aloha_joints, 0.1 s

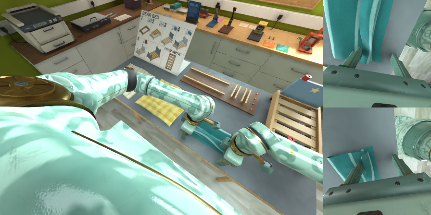R joints 73 32 -100 116 -144 95 149, 341 -106 21, -1 0 -100, -100 1 1, 75. L joints 59 26 -84 111 94 -112 29, 347 73 17, 0 1 -100, -100 0 0, 75. Torso joints 418. Base. Head 37 56. Camera 97 43 543, 44 34 -83, 60 -80 0
[1.030, 0.456, -1.471, 1.933, 1.645, -1.962, 0.512, 0.68, 1.273, 0.565, -1.744, 2.016, -2.506, 1.661, 2.600, 0.68, 0.418, 0.000, 0.000, 0.000, 0.649, 0.981]

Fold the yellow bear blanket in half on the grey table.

[1.029, 0.455, -1.474, 1.937, 1.645, -1.963, 0.517, 0.68, 1.272, 0.565, -1.744, 2.019, -2.507, 1.662, 2.601, 0.68, 0.418, 0.000, 0.000, 0.000, 0.649, 0.981]
